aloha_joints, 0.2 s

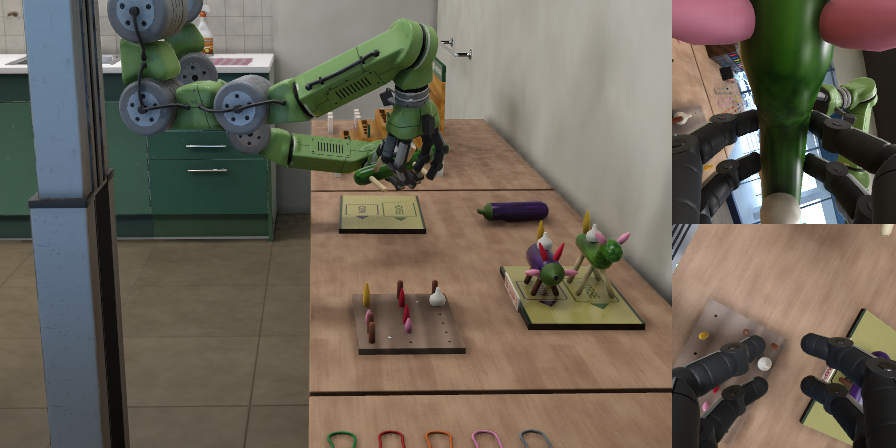R joints 14 1 79 37 137 154 79, 555 -228 254, 9 33 -94, 84 48 25, 25, tips 18 -21 147, 18 20 147, -18 21 146, -18 -21 147. L joints 9 11 20 51 136 -108 102, 570 23 220, 19 -96 19, -27 14 95, 28, tips 19 22 145, 18 -23 146, -18 -23 146, -18 21 145. Torso joints 779. Base. Camera 349 -1936 646, 3 96 -27, 100 -4 0
[0.152, 0.189, 0.342, 0.896, 2.374, -1.893, 1.785, 0.23, 0.019, 0.022, 0.145, 0.018, -0.023, 0.146, -0.018, -0.023, 0.146, -0.018, 0.021, 0.145, 0.247, 0.022, 1.374, 0.651, 2.392, 2.685, 1.382, 0.20, 0.018, -0.021, 0.147, 0.018, 0.020, 0.147, -0.018, 0.021, 0.146, -0.018, -0.021, 0.147, 0.779, 0.000, 0.000, 0.000]

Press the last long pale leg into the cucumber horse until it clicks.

[0.246, 0.167, 0.412, 0.988, 2.201, -1.984, 1.788, 0.11, 0.019, 0.001, 0.136, 0.018, 0.011, 0.131, -0.019, 0.010, 0.131, -0.018, -0.010, 0.131, 0.247, 0.024, 1.372, 0.651, 2.392, 2.685, 1.382, 0.20, 0.018, -0.021, 0.146, 0.018, 0.020, 0.147, -0.018, 0.020, 0.146, -0.018, -0.020, 0.147, 0.779, 0.000, 0.000, 0.000]
